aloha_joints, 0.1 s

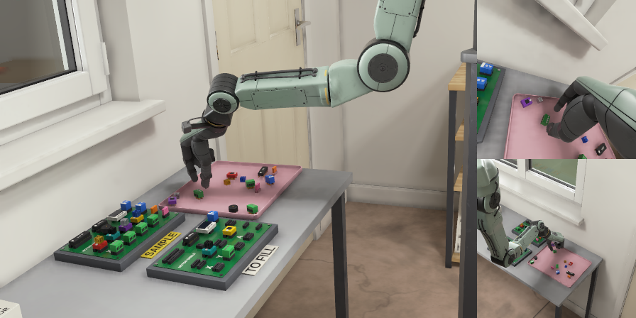R joints -35 7 81 -29 -60 51, 558 247 56, 3 0 -100, 99 -12 3, 16, tips 19 32 149, 20 81 150, 8 52 89, -13 48 79. Torso joints 770. Camera -623 1045 576, 75 -58 -32, -64 -77 -9
[-0.611, 0.118, 1.409, -0.502, -1.050, 0.881, 0.14, 0.019, 0.032, 0.149, 0.020, 0.081, 0.150, 0.008, 0.052, 0.089, -0.013, 0.048, 0.079, 0.770]

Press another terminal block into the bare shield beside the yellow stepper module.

[-0.613, 0.119, 1.395, -0.514, -1.037, 0.893, 0.13, 0.019, 0.032, 0.149, 0.020, 0.081, 0.150, 0.007, 0.052, 0.090, -0.013, 0.048, 0.079, 0.770]
